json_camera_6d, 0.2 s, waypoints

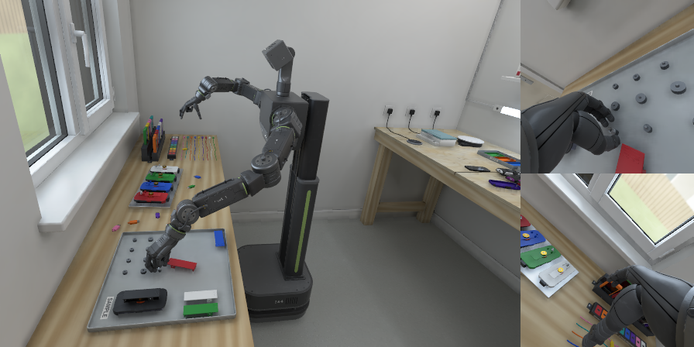R -376 -305 1658, -8 90 42, -98 0 -19, 81, tips 13 -11 103, 20 90 104, 5 89 105, -8 34 55, -18 33 50. L -323 295 976, -8 91 42, 77 -21 60, 22, tips 12 -22 104, 20 -56 106, 5 -56 105, -8 -34 55, -18 -32 49. Base. Camera 1525, 8 -91 -42
{"right": {"position": [-0.376, -0.305, 1.658], "rotation": [0.169, 0.430, -0.887, -0.982, -0.002, -0.188], "gripper": 0.081, "thumb": [0.013, -0.011, 0.103], "index": [0.020, 0.090, 0.104], "middle": [0.005, 0.089, 0.105], "ring": [-0.008, 0.034, 0.055], "little": [-0.018, 0.033, 0.050]}, "left": {"position": [-0.323, 0.295, 0.976], "rotation": [-0.633, -0.368, 0.682, 0.770, -0.208, 0.602], "gripper": 0.022, "thumb": [0.012, -0.022, 0.104], "index": [0.020, -0.056, 0.106], "middle": [0.005, -0.056, 0.105], "ring": [-0.008, -0.034, 0.055], "little": [-0.018, -0.032, 0.049]}, "base": [0.000, 0.000, 0.000]}

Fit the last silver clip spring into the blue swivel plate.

{"right": {"position": [-0.376, -0.305, 1.658], "rotation": [0.169, 0.429, -0.887, -0.982, -0.002, -0.188], "gripper": 0.080, "thumb": [0.013, -0.011, 0.103], "index": [0.020, 0.090, 0.104], "middle": [0.005, 0.089, 0.105], "ring": [-0.008, 0.034, 0.055], "little": [-0.018, 0.033, 0.050]}, "left": {"position": [-0.324, 0.295, 0.977], "rotation": [-0.633, -0.367, 0.682, 0.770, -0.209, 0.603], "gripper": 0.019, "thumb": [0.012, -0.025, 0.104], "index": [0.020, -0.053, 0.105], "middle": [0.005, -0.054, 0.105], "ring": [-0.008, -0.034, 0.055], "little": [-0.018, -0.032, 0.049]}, "base": [0.000, 0.000, 0.000]}
